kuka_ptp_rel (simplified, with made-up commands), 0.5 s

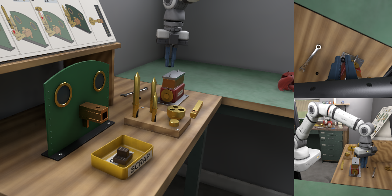R joints 14 41 71 0 68 -142, 691 -153 927, 0 1 -100, -79 -62 0, 9. Torso joints 406. Camera 206 720 1132, 52 -79 -33, -82 -57 6

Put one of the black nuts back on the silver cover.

PTP_REL {A1 -1.75, A2 -7.87, A3 12.81, A4 0.12, A5 -4.70, A6 -9.71}
GRIP(0.0)
